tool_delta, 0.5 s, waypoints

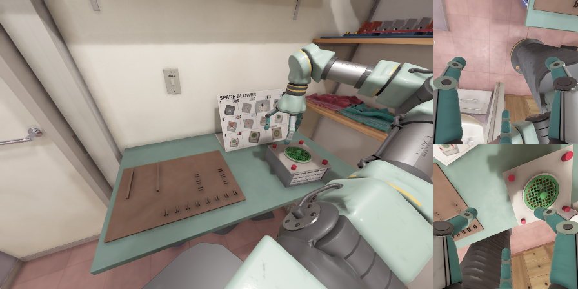R 258 293 486, 0 100 1, 80 1 -60, 109, tips 0 -62 147, 54 31 146, -54 31 147. L -395 180 -46, 0 100 0, 58 0 81, 142, tips 0 82 147, 71 -41 147, -71 -41 147. Base. Head -42 36. Camera 527, 0 59 81, 100 0 0

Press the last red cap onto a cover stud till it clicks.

R471512488499499500501t500500501i501500500m499501500 L500500501500500501500 B500500500
